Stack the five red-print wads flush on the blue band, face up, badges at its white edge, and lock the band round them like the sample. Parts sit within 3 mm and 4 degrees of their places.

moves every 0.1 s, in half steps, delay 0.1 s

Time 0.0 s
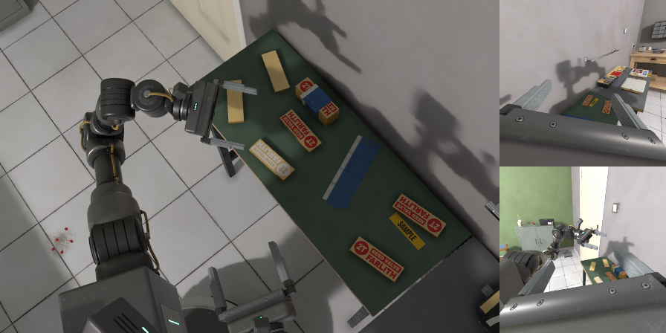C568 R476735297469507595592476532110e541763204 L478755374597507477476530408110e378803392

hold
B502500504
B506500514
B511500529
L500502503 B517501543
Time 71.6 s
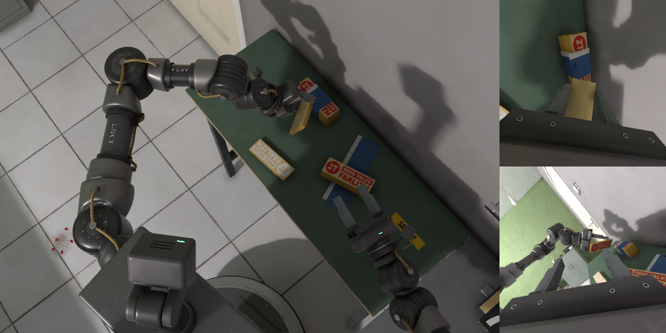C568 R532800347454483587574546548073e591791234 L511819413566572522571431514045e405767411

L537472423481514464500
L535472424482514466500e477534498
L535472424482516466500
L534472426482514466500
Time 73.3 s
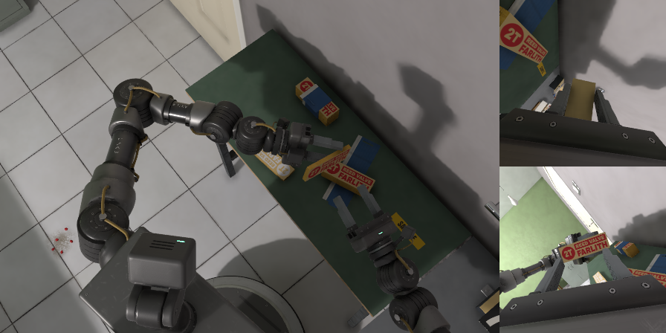C568 R532800347454483587574546548073e591791234 L528804373597519483523407530045e402794407

R499500501504500496500 L499500499497502500500
R496498502509500492500 L500502497495504503500
R493496505515498486500 L501504496490508505500
R492494509522496482500 L503504494489512506500
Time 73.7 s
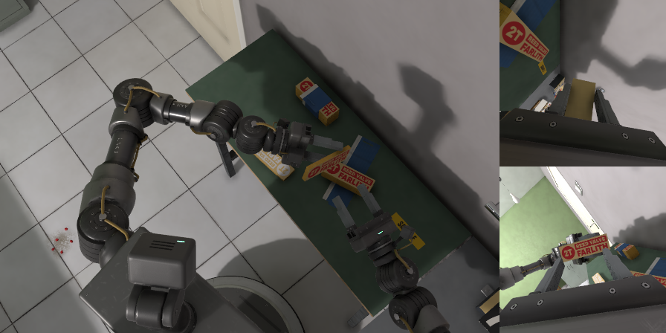C568 R531799348453480586576540551073e591792235 L528804372596520480526409532045e402793407

R491492510526496477500 L501506493488514508500e506482505
R489494509528496474500 L500504492485516508500
R489492509530496473500 L500504492484516509500
R489492509530496473500e496502529 L500504492484516509500
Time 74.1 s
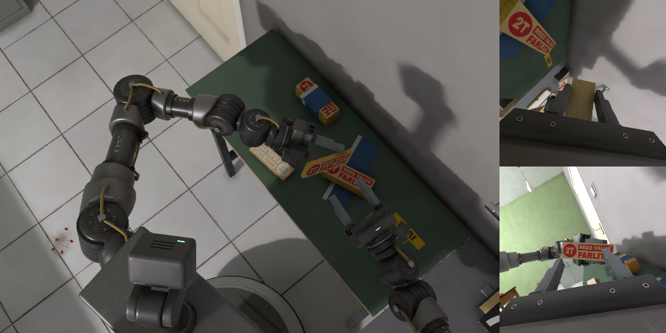C568 R529798350446473580580515559073e590794240 L529805370592523468535414538045e403790408

R489492509530496473500e497498527 L501504493484516509500
R489494509531496474500e495502530 L501506493484516509500
R489494509531498474500e495500530 L500504492484514509500
R489494509528496474500 L500504492484514509500
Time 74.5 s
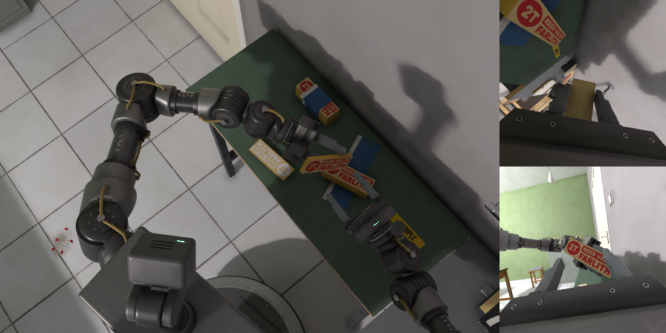C568 R527797352439468572578487561073e589793245 L529806369586524455545422543045e406789408

R489494509530496473500 L500504492485516508500
R489494509530496473500 L500504492485516508500
R489496509530496473500 L501504493485514508500
R489496509528496474500 L500502494486512506500
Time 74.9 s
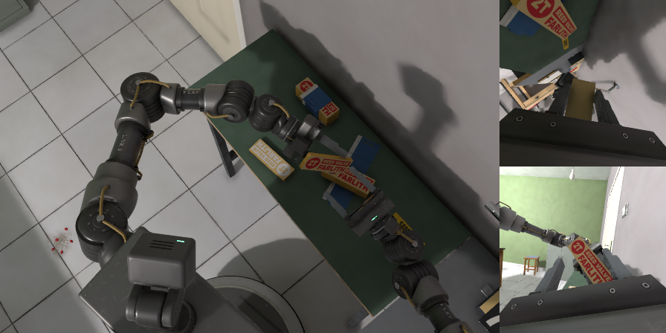C568 R525795354430467564572460557073e588792251 L529807367579524444554429546045e409788408

R488496511530496476500 L500502494490510505500
R487496512528496477500 L498500496493506505500
R487500518524498479500 L500500497497504503500
R486506525517498483500
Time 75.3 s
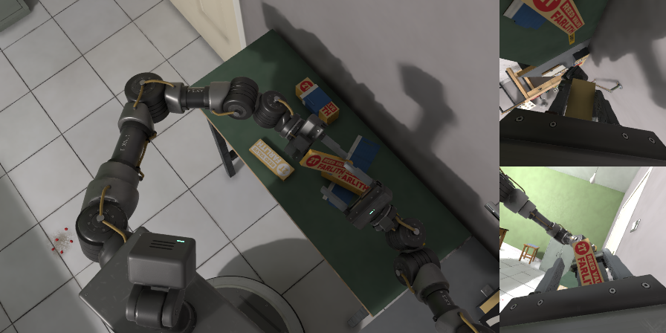C568 R523795356423468556562439549073e587791258 L529807367576523439558434547045e411788408

R485510532509498490500
R484512536504500496500
R489510530
R493508520
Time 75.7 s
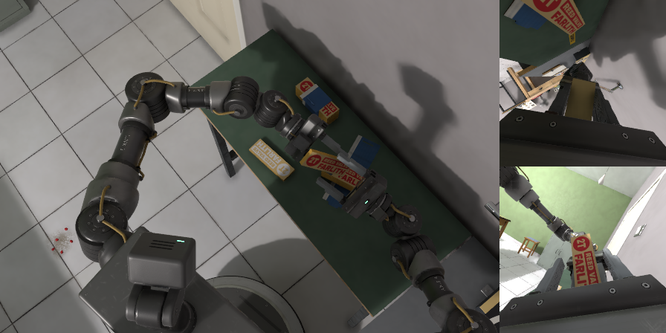C568 R520797363422469554558433546073e584793265 L529808367575523439559434547045e411788408

R496504510
hold
hold
hold
R499500499500500500468
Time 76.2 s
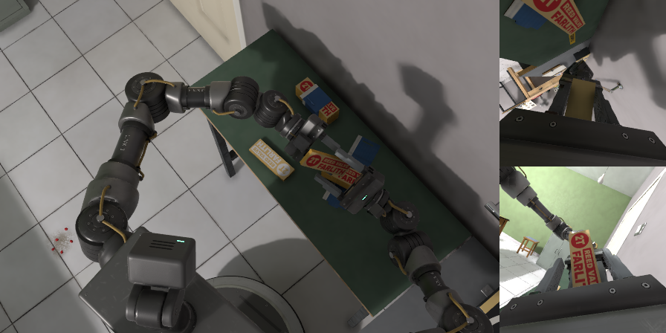C568 R519798364422469554559434547073e584793266 L529807367575523439559434547045e411788408

hold
hold
hold
hold
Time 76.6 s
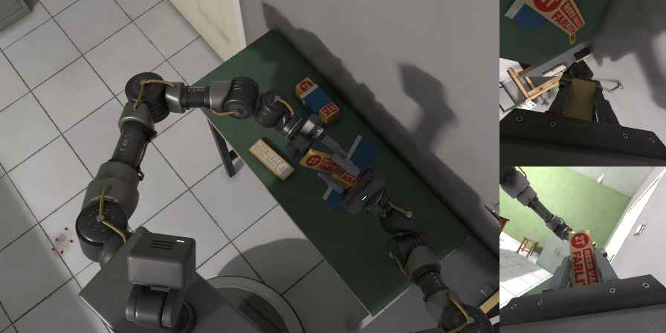C568 R519798364422469554559434546045e584793266 L529808367575523439559434546045e411788408

hold
R500500500500500500494
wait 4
L500498500499500499528
hold
hold
hold
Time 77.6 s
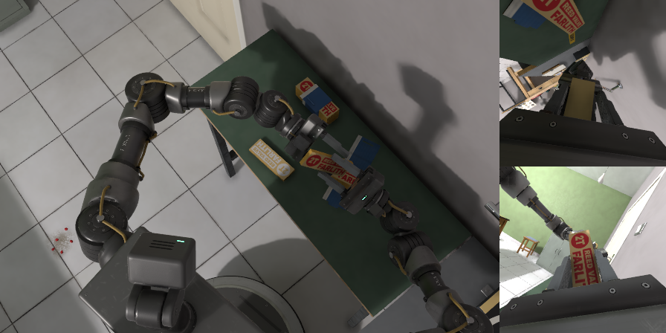C568 R519798364422469554559434547044e584793266 L529807367575523438558433547068e411788408

hold
hold
R501498496 L497502503
R504496490 L495506512
R508496485496500499500 L490510523503500500500
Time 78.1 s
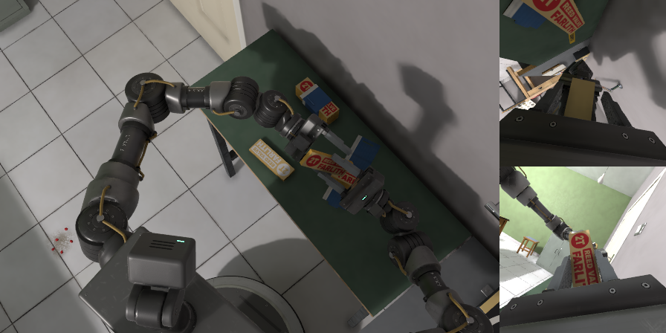C568 R520798364422469554559434546044e584793265 L528808367575523438558434547073e411789408

R510500485490500496500 L485512535505502497500
R512508489483500495500 L484512542511504494500
R515514498475502491500 L483514543516508491500
R516522506471502490500 L484512539522510487500
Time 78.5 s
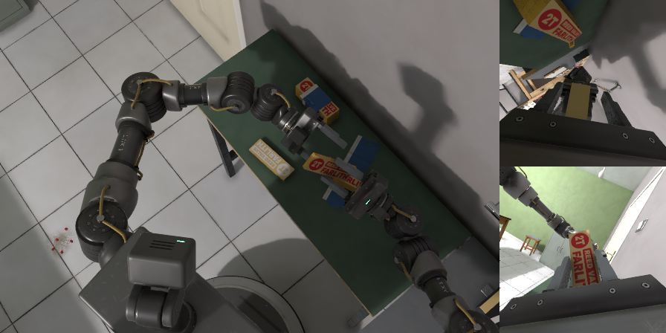C568 R522799362421475557557437552044e587788261 L526810374575524438557429542073e408787408

R516526512467502489500 L485508535527512484500
R514532515465502488500e509450505 L486504531532514483500
R514532515465504488500 L486504528532514483500
R514532515465504488500 L486504528533514481500
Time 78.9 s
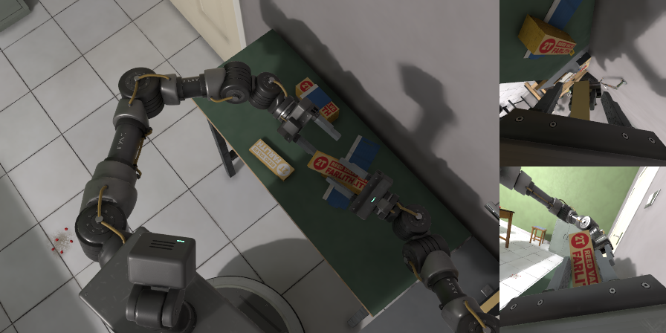C568 R525804364421495561554446565044e589779262 L523812381572527437551417522073e408782409

R514530515462502488500 L486504528533514481500
R514530515462502488500 L487504529533514481500
R514532515465502488500 L487504529532514483500
R515532513465502488500 L487504529532514483500
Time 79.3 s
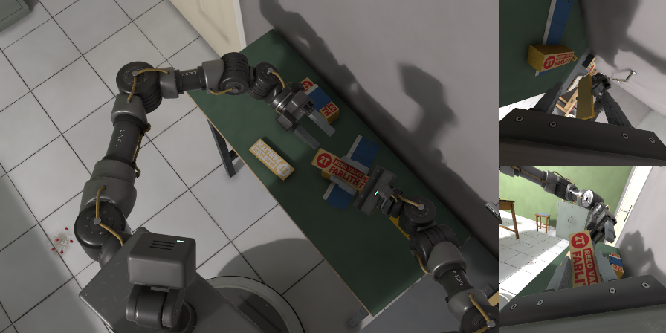C568 R528811367423517561551460576044e589770265 L520813387570532436540408498073e408777410

R513530512465502488500 L487504529533514481500
R513530512465504488500 L487506529533514481500
R513530512465504488500 L486504528533514481500
R515530510464502489500 L487504529532514483500
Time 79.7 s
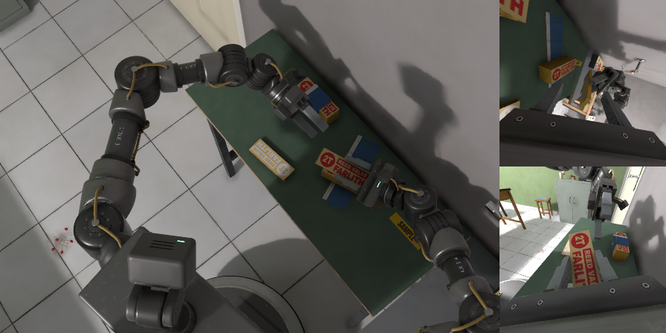C568 R531817369426537556550476583044e586763271 L517814393568537437526407473073e408772411

R516530512464502489500 L487504529532514483500
R515530510467502489500 L487504529533514481500
R513534509470502489500 L487504529533514481500
R510536506478502491500 L487504529529514483500
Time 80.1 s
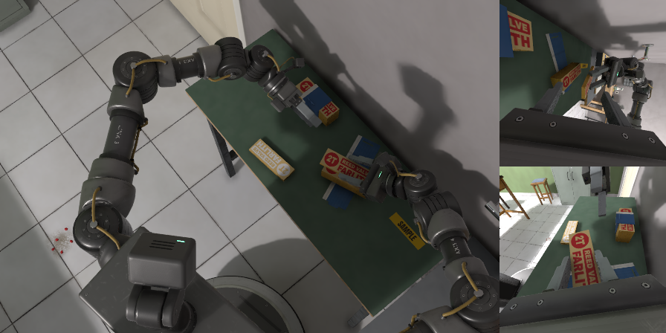C568 R534824372430555546551493586044e582758279 L515815399568542439510414451073e408768411

R507538504484502494500 L489504525526512486500
R504534501 L491502519522510487500
R500524500496500499500 L495500514515506492500
R500514500 L498500509508504494500
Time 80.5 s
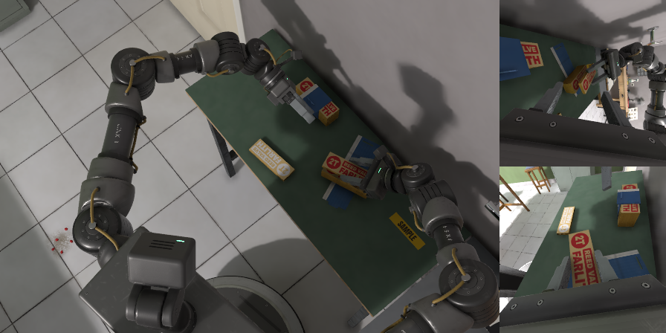C568 R535831372432561540551500586044e579759283 L513815404567546442497423436073e408765411

R499506499
hold
hold
hold
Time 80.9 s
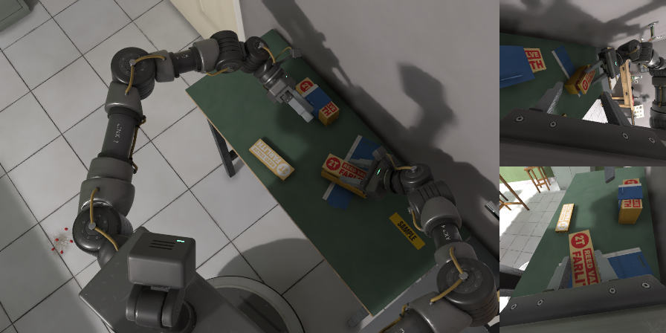C568 R535832372432562540551500586044e579760283 L513815405567546442494425435073e408765411

hold
R500504500
R500510500
R500518500
R500522500503502500500
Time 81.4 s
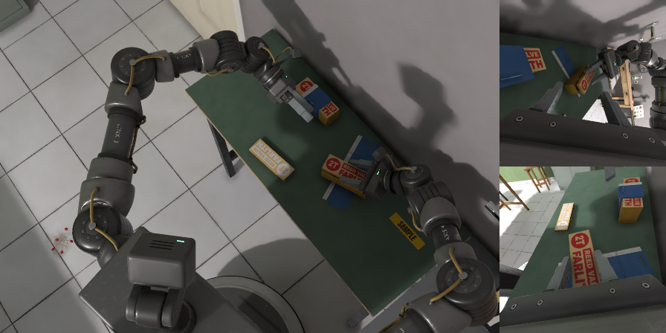C568 R535834372432562540551500586044e579761284 L513815405567546442495425435073e408765411

R500518500
R500510500
hold
R500502500
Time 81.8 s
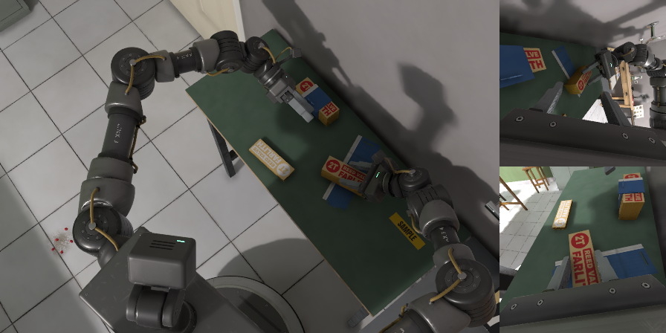C568 R535837372433561541552499586045e579763284 L513815405567546442495425435073e408765411

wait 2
R500502500500500500540
R500502500500500500540
R500500500500500500540
R500500500500500500539
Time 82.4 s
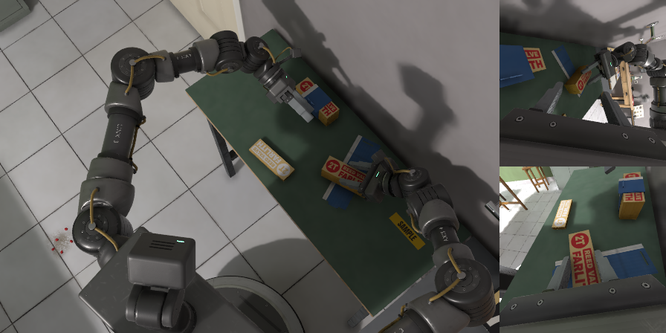C568 R535837372433562541552500586057e579763284 L513815405567546442495425435073e408765411

hold
hold
hold
hold
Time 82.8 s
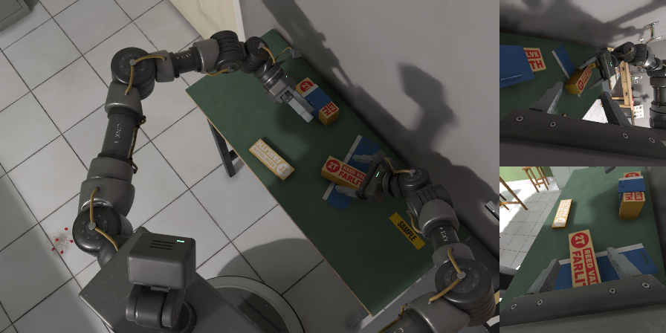C568 R535837372433562541552500586089e579763284 L513815405567546442495425435073e408765411

R500494500 L500502497503500500500
R500486500 L501504493505502497500
R499474499499502501500 L504506487511504494500e499490499
R499466499496506499500 L506510481516508491500
R497462497491512498500 L509514475522510487500
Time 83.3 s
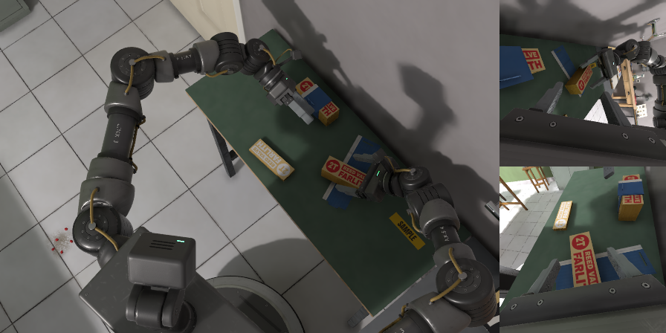C568 R535834372433562541553501585089e580760283 L513816403568547443491428431073e408764411

R495464493487518496500 L510520468527512484500
R494470492483524495500e501456490 L511524467529512483500
R495478490481530494500e498456493 L511528467529514483500
R494482489478532494500 L512532465532514483500
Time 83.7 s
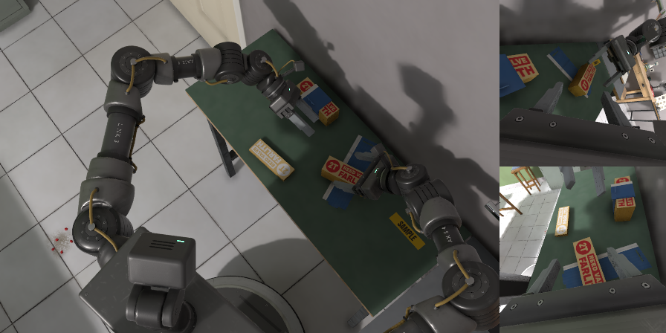C568 R534827371441568544564507576089e580751281 L515821397568549446478444420073e409764411

R495484488478532494500 L512536465532514483500
R495486488478532494500 L511538467530512481500
R495492488478532494500 L511540467530512481500
R492496488478532494500 L511544467530512481500
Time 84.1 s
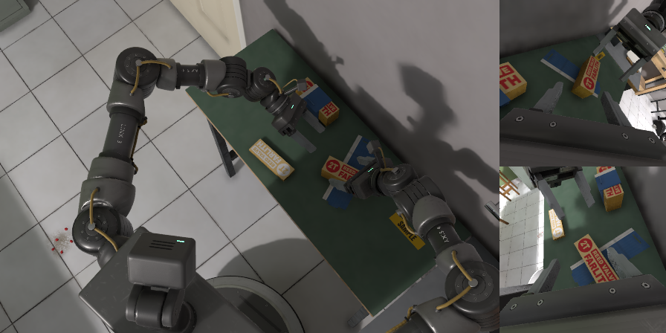C568 R533824369454576545580514558089e579745280 L518828390570552451464466413073e410766411

R494500486478532494500 L512548465530514484500
R494506486477532493500 L512548468529514486500
R494508486477532493500 L510544471526512486500
R494508486478532494500 L506536478519508488500
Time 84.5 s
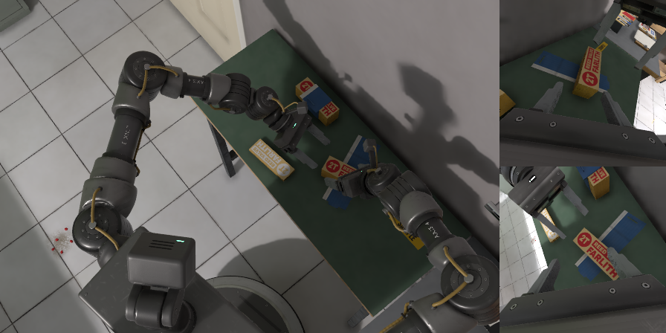C568 R532824366467585542592518536089e575740284 L520838384571553455452489413073e414770410

R492508485478534494500 L505524486514506491500
R495510485478532494500e468474527 L502514491
R493510483478532494500e465478530 L501504496504500498500
R493512483478532494500
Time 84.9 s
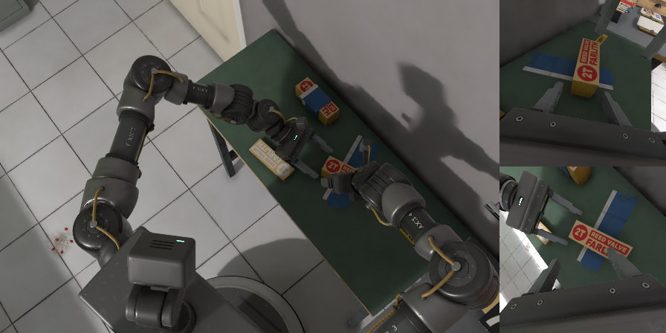C568 R531826363479592534598518511089e569735289 L521842381573553457449499414073e415772410

R492514485477532493500 L500498500500500500500
R493520483476532494500
R491524484477532496500
R493528483478532494500
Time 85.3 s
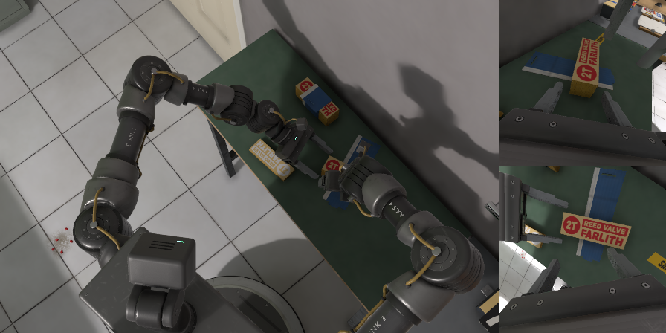C568 R529830360489597523598514485089e563735296 L521842381573553457449500414073e415772410

R492530482478532494500
R492534482478532494500
R491536484478532494500
R494536486481528494500
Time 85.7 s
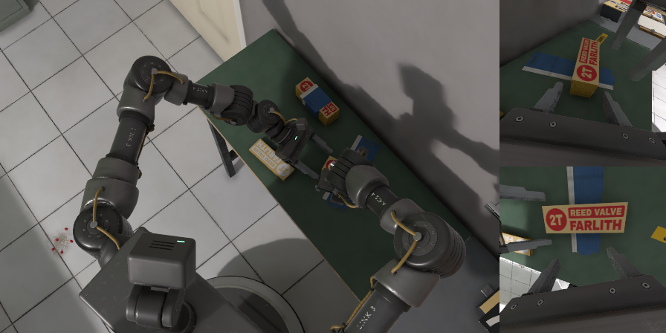C568 R527836356496600509592507462089e556739303 L521842381573553457449500414073e415772410

R494532489486520495500
R495528490491514498500
R498520496496508499500
R500514497
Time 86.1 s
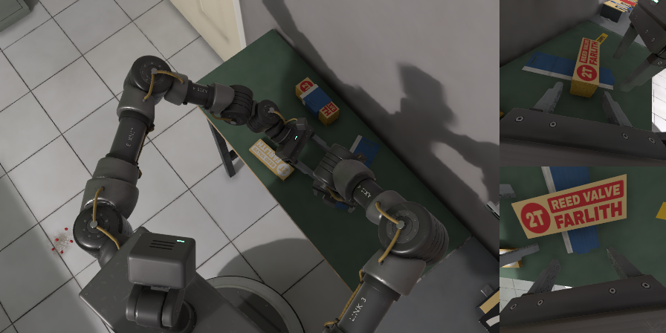C568 R526842354500600500586501449089e553743307 L521842381573553457449500414073e415772410

hold
R500502500
hold
hold
R500504500 L504502498
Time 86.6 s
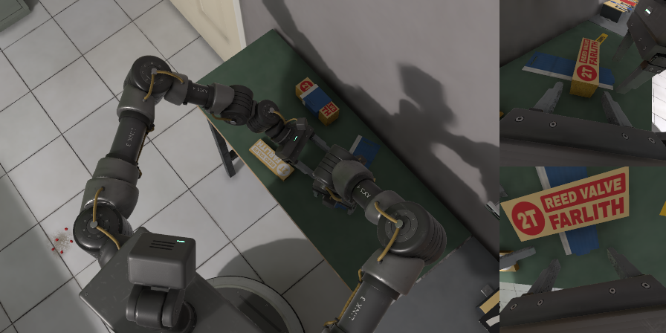C568 R526844354500600500586500449089e553744308 L521842381573553457449500414073e415772410

R500510500 L507506495
R500516500 L514510491
R500520500 L518512489
R500522500 L521514489
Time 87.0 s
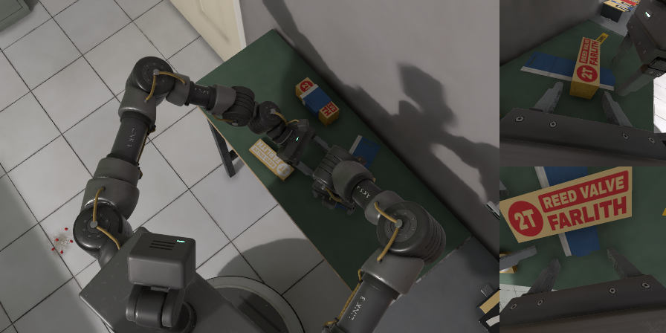C568 R526846354500600500586500449089e553746308 L523844380573553457449500414073e418774409

R501520499 L518514489
R501512499 L515512489
R500506500 L511506494
L505504497
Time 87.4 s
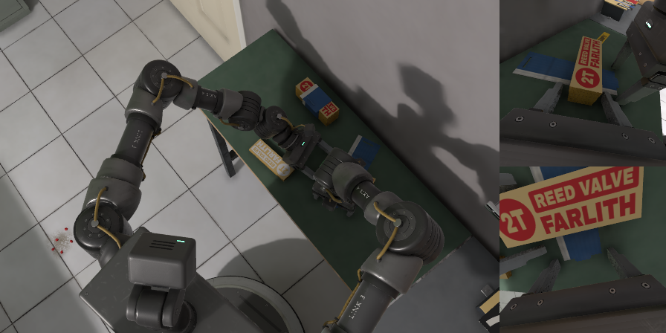C568 R526850354500600500586500449089e553748309 L526846377573553457449500414073e421776408

R500502500
L500500500
hold
R500502500500500500500
R500502500500500500478 L500500500501500499468
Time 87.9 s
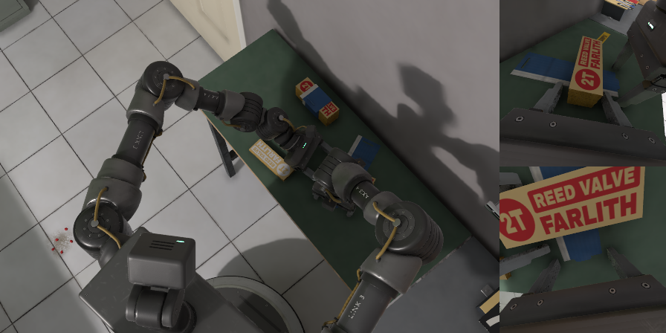C568 R526850354500600500586500449089e553748309 L527846377573553457449500414073e421776408

hold
hold
hold
hold
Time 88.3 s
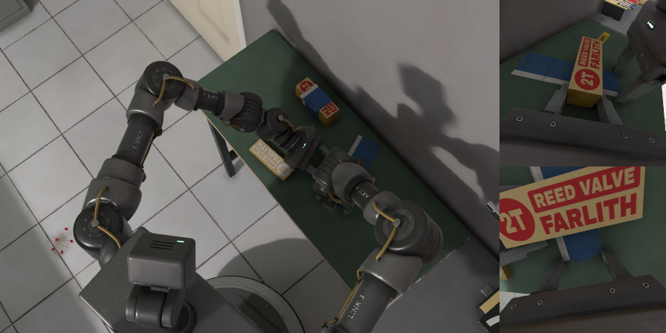C568 R526850355500600500586500449070e553748309 L527846377573553457449500414045e421776408

hold
R500500500500500500496
R500498500 L500502500499500501494
R500494500
R500490500
R500490500 L500504500
R500490500
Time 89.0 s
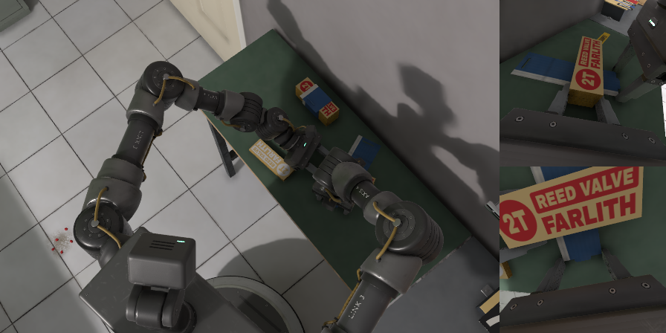C568 R526849355500600500586500449070e553747309 L527846377573553457449500414045e421776408

R501488501 L500504500500500500500
R501486501e496484499
R503484503
R503484503
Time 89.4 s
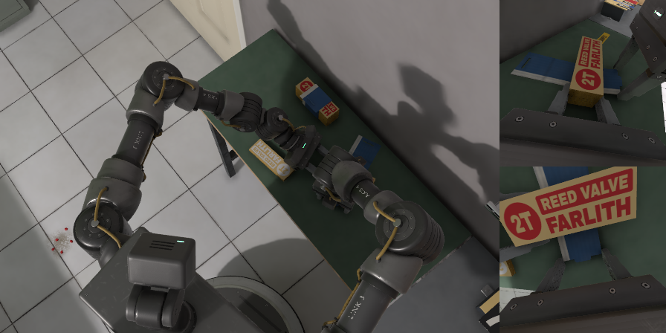C568 R527846355500600500586500449070e552745308 L527846377573552457449500414045e421776408

R503482505
R506480508
R506480511503500497500
R508482512508500494500
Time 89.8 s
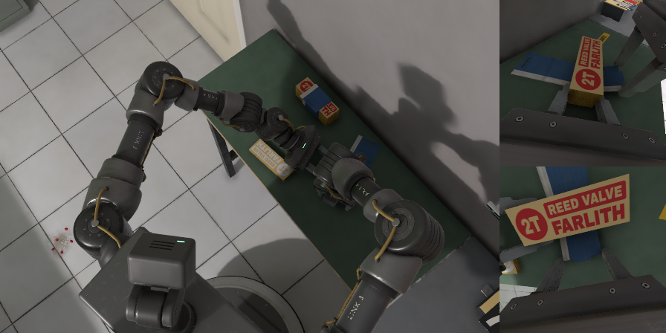C568 R527843356500600500586500449070e552742308 L527846377573552457449500414045e421776408

R509484514516500491500
R509486516526500486500
R511488518532500483500
R512490519533500481500
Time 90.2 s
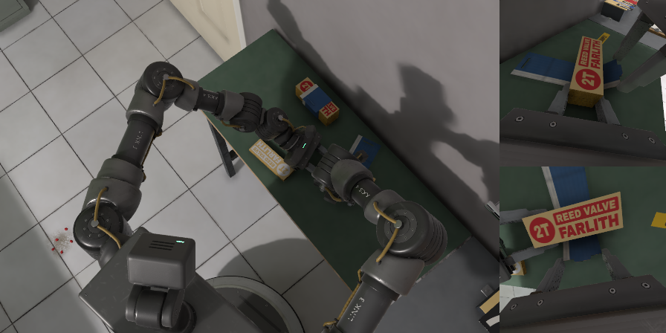C568 R529840359508599513586500449070e553739306 L527846377573552457449500414045e421777408

R510492519532500483500
R509494516527500484500
R506496514522500487500
R506498511516500491500
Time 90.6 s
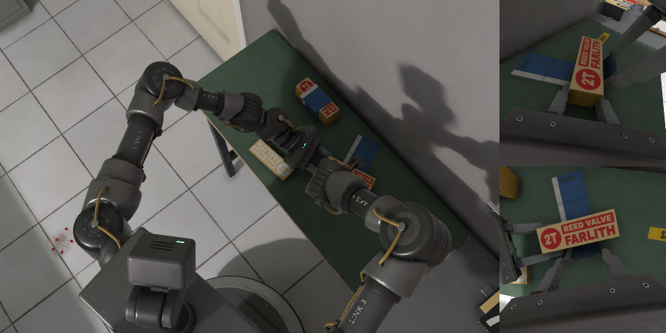C568 R531838362520592533586500449070e553738306 L527846377573552457449501414045e421776408

R503500508511500494500
R502500504
hold
hold
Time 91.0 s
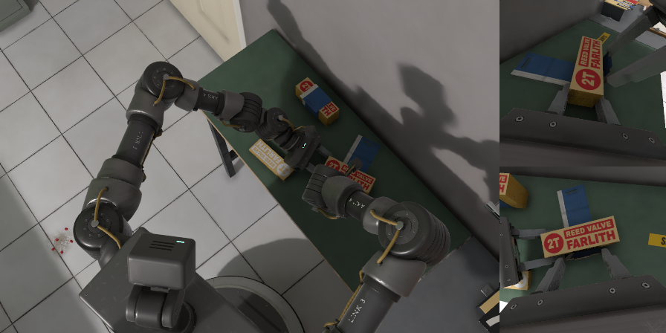C568 R532838363523589538586500449069e553738306 L527847377573552457449501414045e421776408

hold
R499502501501500501519
hold
hold
hold
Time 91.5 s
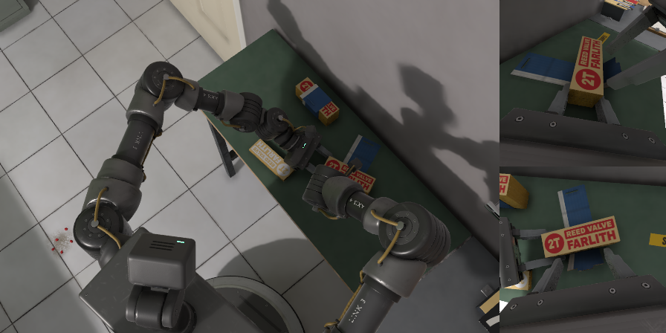C568 R532838364523589539586500449088e553739306 L527846377573552457449501414045e421776408

R503498500
R503492500
R503482503
R508472515497500500500e494474495
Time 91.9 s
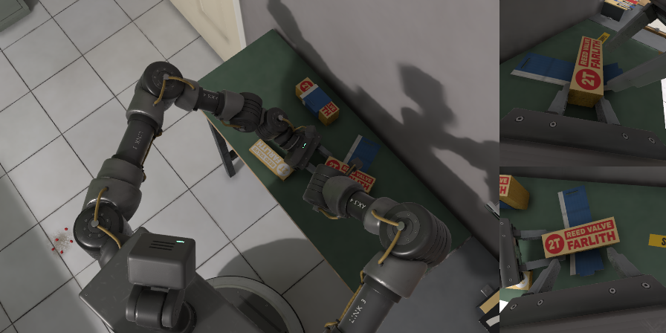C568 R532836364523589539586500449088e554738305 L527847377573552457449501414045e421776408

R517464532496500502500
R531470552495500503500
R541484569493500505500
R544506577493500505500
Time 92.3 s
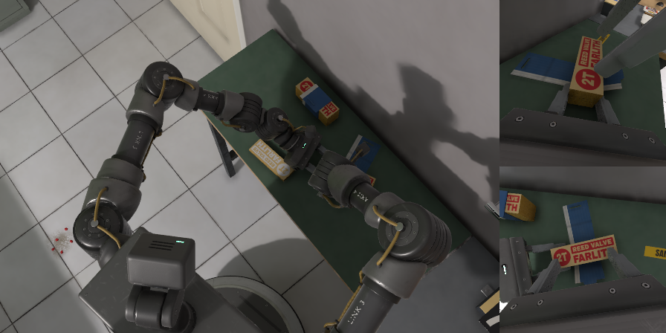C568 R538831373521591535586500449088e552735305 L527847377573553457449501414045e421776408

R544524577495500503500
R542542570496500502500
R536554562
R525558544
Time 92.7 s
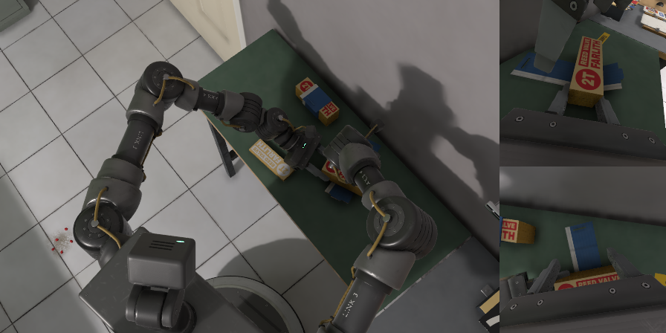C568 R546838388519593532586500449088e548746312 L527847377573552457449501414045e421776408

R514556529500500500500
R508548515e494546510
R503536505e502538504
R500524500
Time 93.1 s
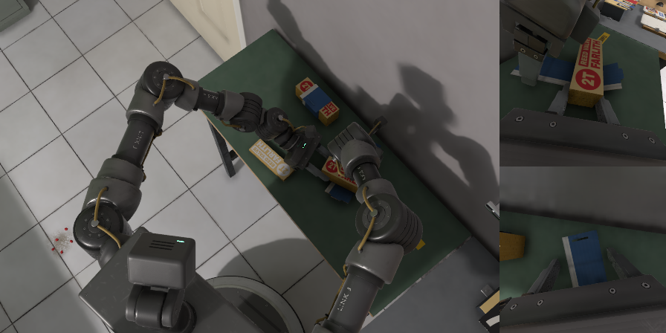C568 R548848391519593532586500449088e546756315 L527846377573552457449500414045e421776408

R499514499
hold
hold
R501504499500500500478
hold
